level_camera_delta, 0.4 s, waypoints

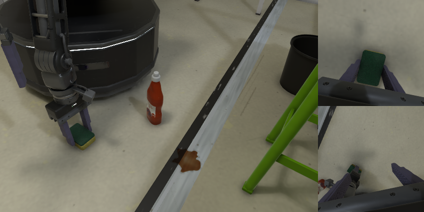R -327 309 386, 0 100 0, -97 0 -24, 110. L -218 579 488, 7 100 -5, -58 0 -81, 56. Camera 603, 3 68 74, 100 -5 0

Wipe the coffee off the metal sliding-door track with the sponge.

R500500500500500500500 L500500500500500499479
